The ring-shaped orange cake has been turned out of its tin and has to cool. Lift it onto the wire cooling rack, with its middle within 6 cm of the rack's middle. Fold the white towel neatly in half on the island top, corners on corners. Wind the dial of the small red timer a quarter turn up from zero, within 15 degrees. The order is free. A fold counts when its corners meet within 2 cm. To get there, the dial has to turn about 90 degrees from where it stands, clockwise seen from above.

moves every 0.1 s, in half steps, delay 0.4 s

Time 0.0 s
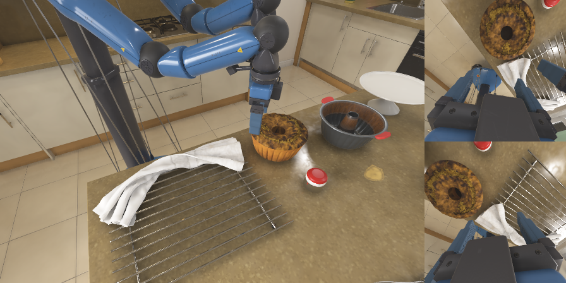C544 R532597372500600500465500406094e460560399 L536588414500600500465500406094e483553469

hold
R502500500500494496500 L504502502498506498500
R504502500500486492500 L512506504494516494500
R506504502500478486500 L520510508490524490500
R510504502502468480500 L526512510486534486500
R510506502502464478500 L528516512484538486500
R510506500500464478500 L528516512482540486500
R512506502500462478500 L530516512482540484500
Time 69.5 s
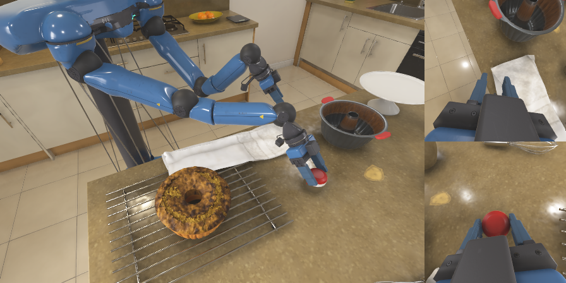C544 R582641354550571450430499429060e475600403 L568624440559580492486500401036e486629482

R496488500
R496476502 L498498500
R494462506
R492446510
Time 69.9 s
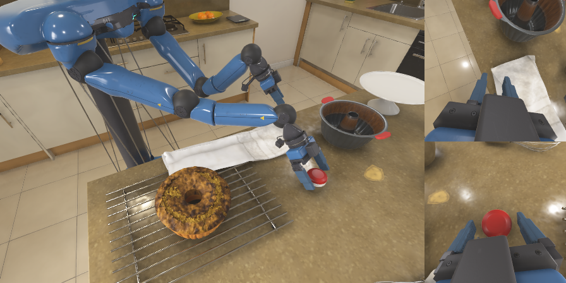C544 R582643354549572451430499428093e475600403 L568625440559581492486500401036e486629482

R484434518
R470426530
R459422537
R453418545
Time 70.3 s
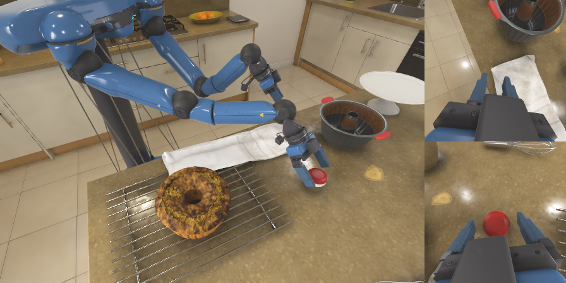C544 R581638354549572451430499429093e475602403 L568625440559581492486500401036e486629482

R457424543
R466440534
R478464522
R490484510
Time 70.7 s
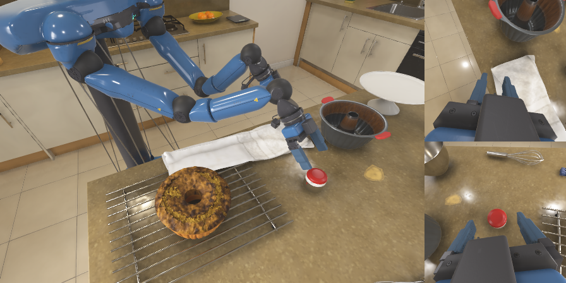C544 R574620361550571451430499428093e473610407 L568625440559581492486500401036e486629482

hold
hold
hold
hold
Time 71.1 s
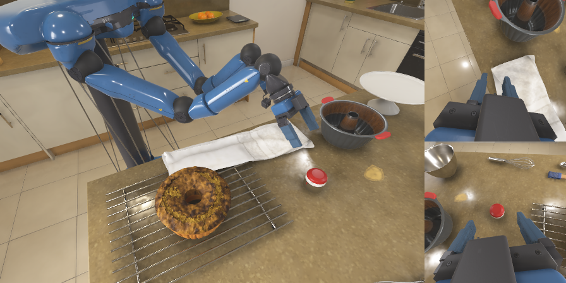C544 R567609368550571451430499428093e473611409 L568625440559581492486500401036e486629482

hold
hold
hold
hold
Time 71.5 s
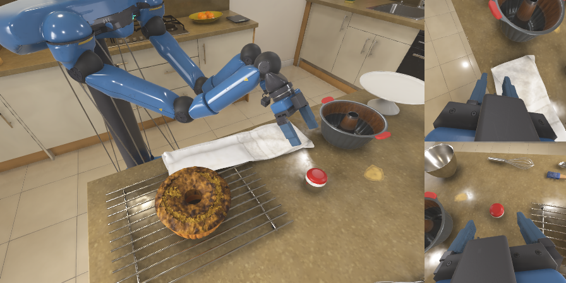C544 R567609368549572451430499429093e473610409 L568625440559581492486500401036e486629482

hold
hold
hold
hold
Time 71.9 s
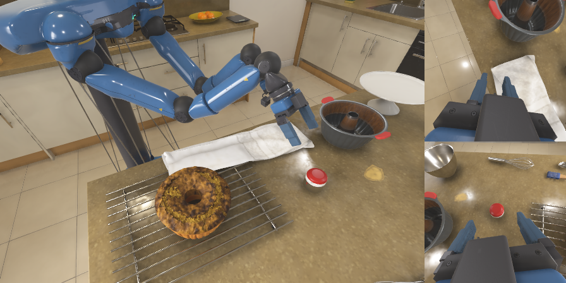C544 R567608368549572451430499429093e473610409 L568625440559581492486500401036e486629482

hold
hold
hold
hold
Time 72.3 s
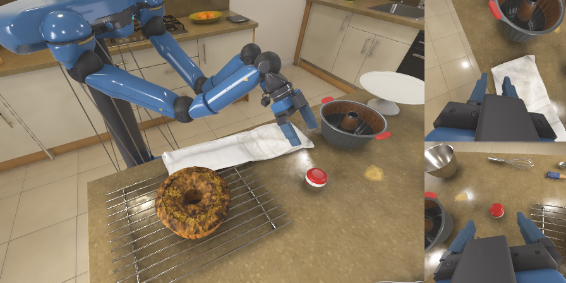C544 R567609368549572451430499429093e473610409 L568625440559581492486500401036e486629482

done
